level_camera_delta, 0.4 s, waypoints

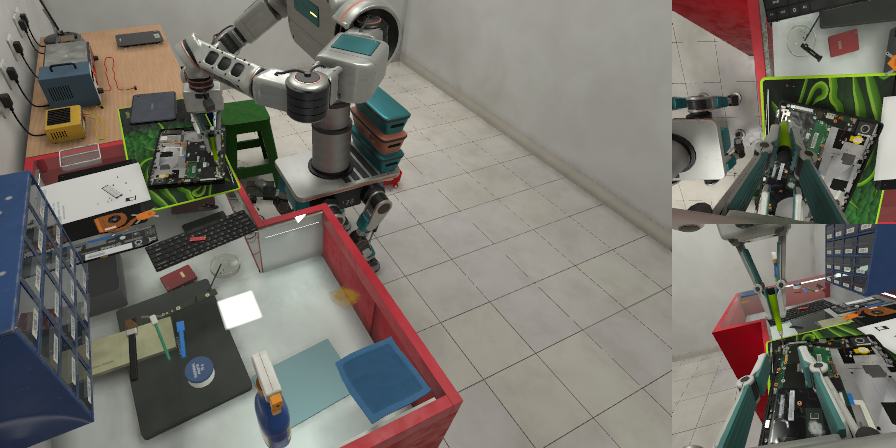R -388 697 1175, 31 30 -90, -94 -3 -34, 42. L -340 669 1054, 0 100 0, -98 0 -20, 13. Camera 1595, 2 68 73, 100 -3 0

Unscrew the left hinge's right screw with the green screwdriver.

R500500500 L499500502500619500487
